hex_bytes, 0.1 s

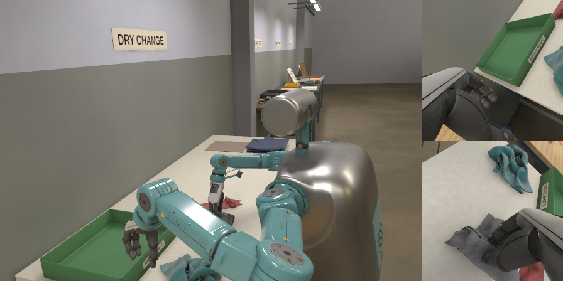R 3 674 1283, 12 97 22, -48 25 -84, 4, tips 15 43 124, 21 63 125, 4 62 125. L -187 479 700, 1 100 0, 73 -1 -68, 50, tips 15 -15 125, 21 -79 125, 4 -79 125. Base. Camera 1539, -1 26 96, 100 5 0

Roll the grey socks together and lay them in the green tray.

7F68487CF8D77E47EEFFF8008008008008008008008008008008008008008008007AB800800800800800800800800800800800800
